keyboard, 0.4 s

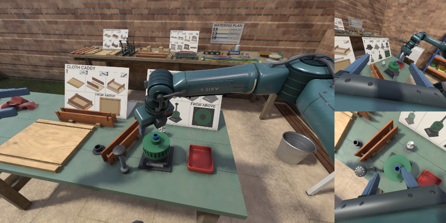R -58 342 372, -21 93 30, 82 0 58, 60. L -399 197 320, 89 7 46, 46 -2 -89, 110. Base. Camera 1339, 0 59 81, 100 0 0

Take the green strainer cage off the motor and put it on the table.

R> d18 f16 w7 i3 e2 j2
